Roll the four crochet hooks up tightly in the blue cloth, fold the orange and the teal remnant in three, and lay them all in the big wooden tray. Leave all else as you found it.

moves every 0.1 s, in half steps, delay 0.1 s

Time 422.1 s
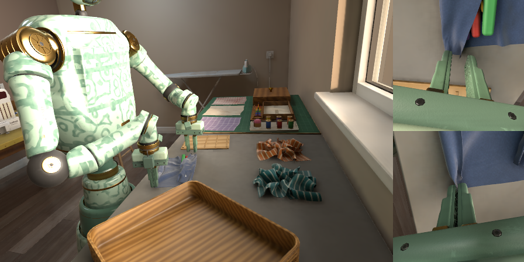C519 R450609441500600500600500499002e399562390 L483606499500600500404500529019e462554569

L496512498
L499510498
L499508498
hold
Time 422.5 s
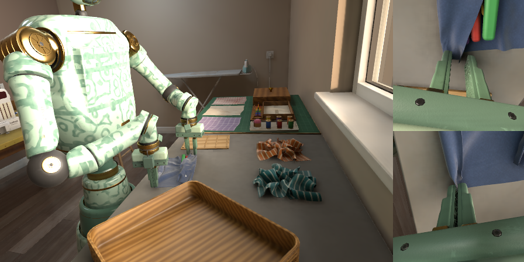C519 R450609441500600500600500499002e399562390 L483609499500600500404500529019e461555568

L499502498
hold
hold
hold
L498498501499500498495
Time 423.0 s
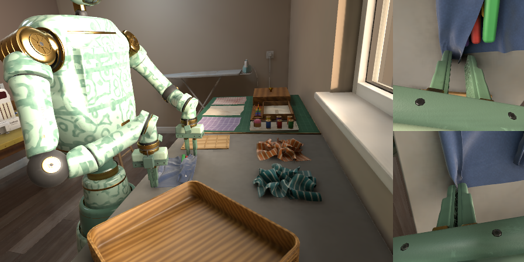C519 R450609441500600500600500499002e399562390 L483610499500600500404500529019e461555568

hold
L500500500
hold
L500500500500498500495
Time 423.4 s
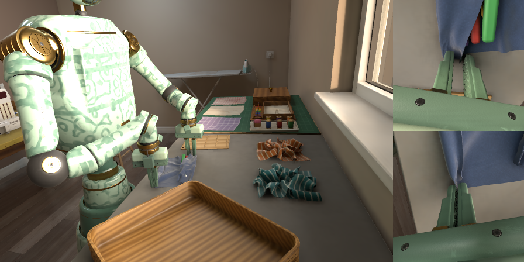C519 R450609441500600500600500499002e399562390 L483610499501600499404501529014e461555568

hold
L500498500500500500497
hold
L500500500500500500505
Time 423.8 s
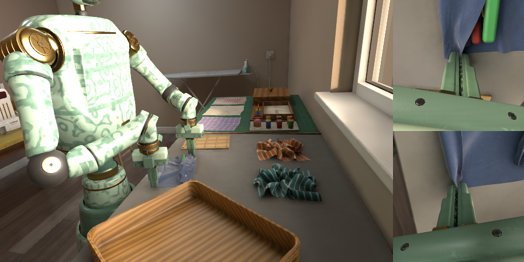C519 R450609441500600500600500499002e399562390 L483609499501600499404501528002e461555568

hold
L500500500500500500495
hold
hold
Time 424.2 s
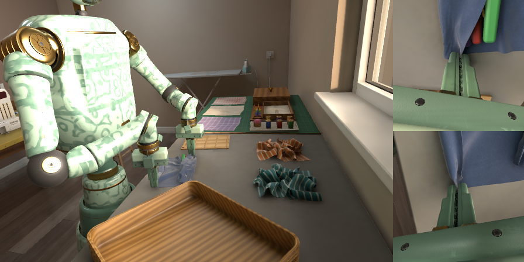C519 R450609441500600500600500499002e399562390 L483610499500600499404501528001e461555568

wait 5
L499494503
L499488503503500501500
L497482502503498501500
L494478502500496500500
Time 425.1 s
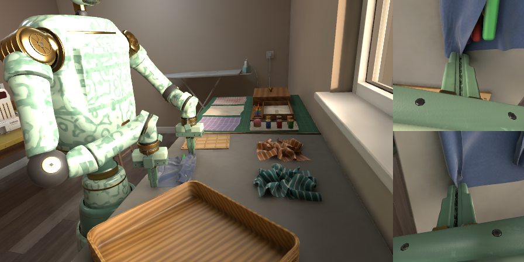C519 R450609441500600500600500499002e399562390 L483608499500600500404500528001e462555568

L489474502500494500500
L488476503500492500500
L484484501500492500500
L481492500500492500500
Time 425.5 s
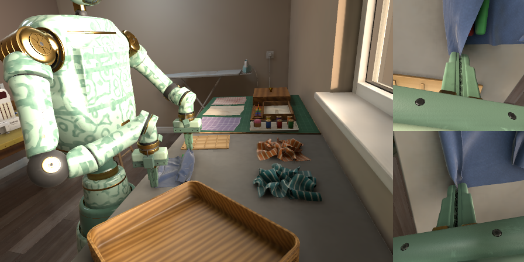C519 R450609441500600500600500499002e399562390 L481603500500600500403500523001e463553569

L477496501500490500500
L475500502500490500500
L478504502501490502500
L479508501501492502500
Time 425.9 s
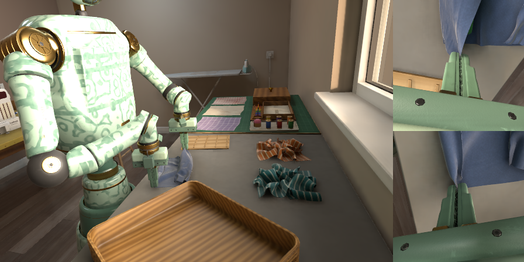C519 R450609441500600500600500499002e399562390 L476603500500600500401500516001e462554570

L483512499500492500500
L487514499
L491512501500496500500
L496510500
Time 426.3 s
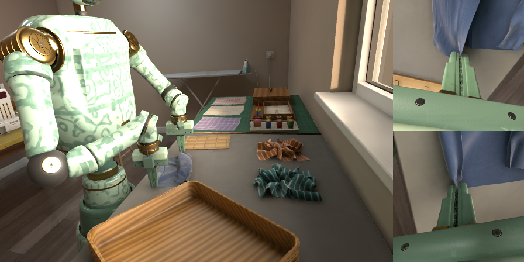C519 R450609441500600500600500499002e399562390 L473605500500600501401500512001e460555570

L497506499500498500500
hold
hold
L498502501
L497506499
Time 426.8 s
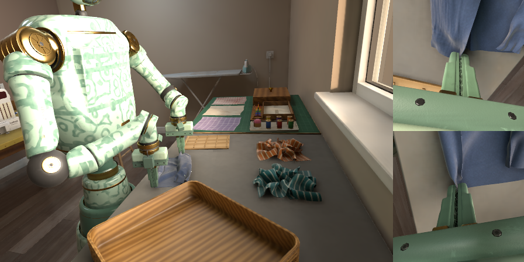C519 R450609441500600500600500499002e399562390 L472606500500600501401500510001e459556570

L496508500
L496508500499498498513
Le488506503
hold
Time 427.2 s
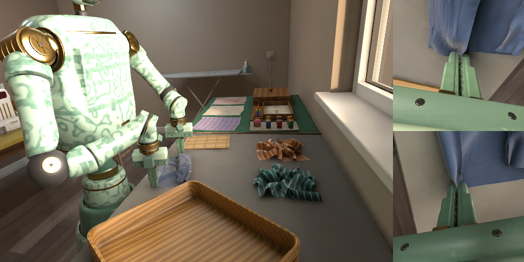C519 R450609441500600500600500499002e399562390 L471608500500600500400500510014e458556570

hold
hold
hold
L500498500
L500494500
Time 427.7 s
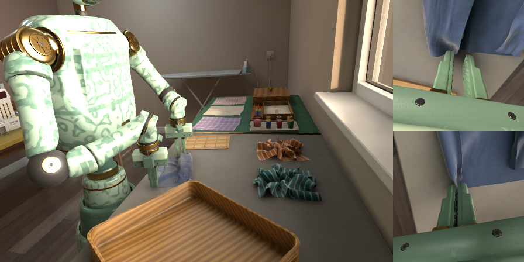C519 R450609441500600500600500499002e398562390 L471608500501600500400501509014e457557570

L499488498500500500503
L496480500
L493474500500498500500
L484476493500496500500
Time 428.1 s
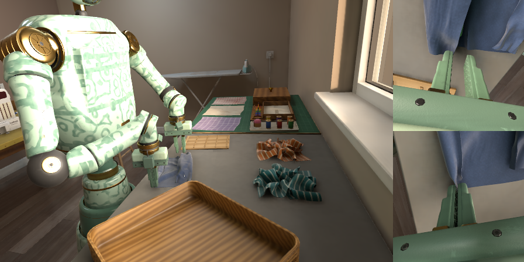C519 R450609441500600500600500499002e398562390 L471605500501600500400501509017e458556570

L473482487500494500500
L461488480500492500500
L457492477500492500503
L462500481500494500500
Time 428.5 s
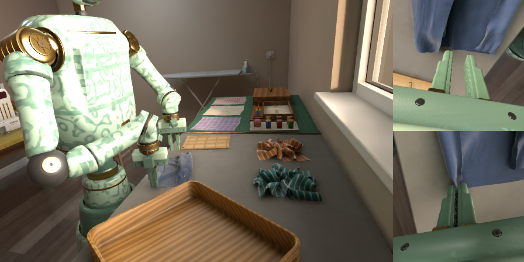C519 R450609441500600500600500499002e399562390 L464602496501600500400501504017e458557568

L468508487500496500500
L479514492
L486514497500498500500
L493508500
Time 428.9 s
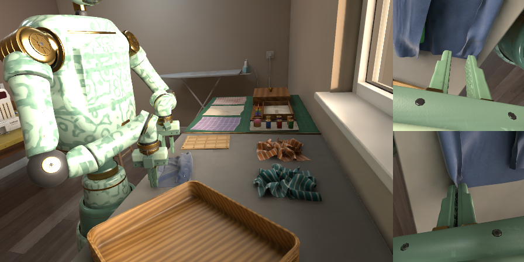C519 R450609441500600500600500499002e399562390 L459604494501600500400501502020e456559565

L497502499
hold
hold
L500504500
L500508500
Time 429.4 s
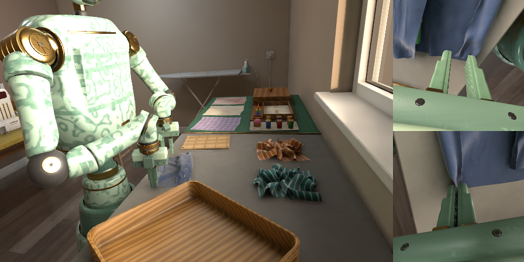C519 R450609441500600500600500499002e399562390 L458604494501600500400501501020e455560565

L497514499499500503500
L496516498
L496516498
L497514499
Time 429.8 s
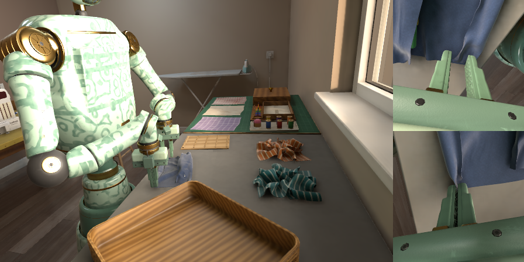C519 R450609441500600500600500499002e398562390 L458608493499600500400499501020e454560565

L497510499
L499506498
L499504498
L500502500500500500497
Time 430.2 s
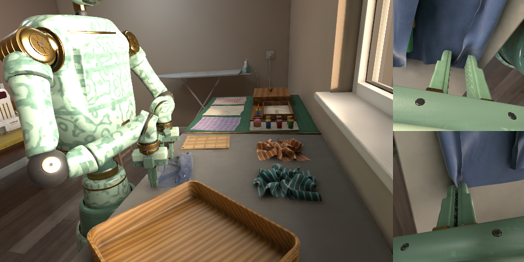C519 R450609441500600500600500499002e398562390 L457610493500600500400500501020e453561565

L500500500500500500496
hold
L500498500500500500503
hold
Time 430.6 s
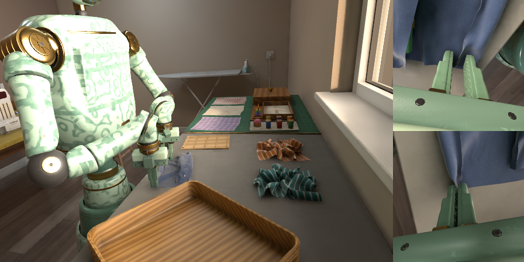C519 R450609441500600500600500499002e398562390 L457610493500600500400500501016e453561565

hold
hold
L498500501500500500495
hold
hold
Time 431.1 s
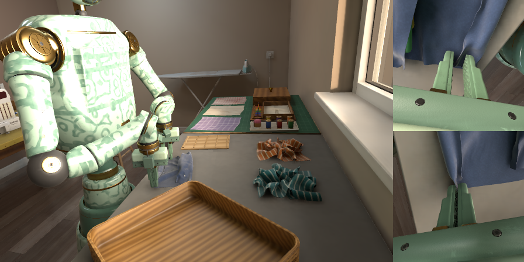C519 R450609441500600500600500499002e398562390 L457610493499600500400499501014e453561565

hold
L500500500500500500496
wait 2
L500498500
L500498500500500500497
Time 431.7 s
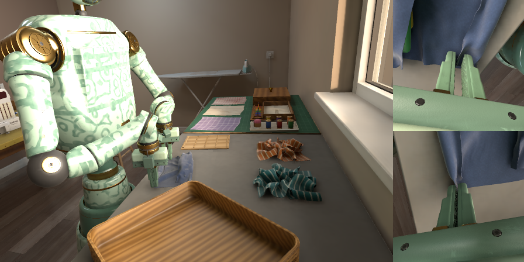C519 R450609441500600500600500499002e398562390 L457610493499600500400499501010e453561565

hold
hold
hold
L500500500500500500495
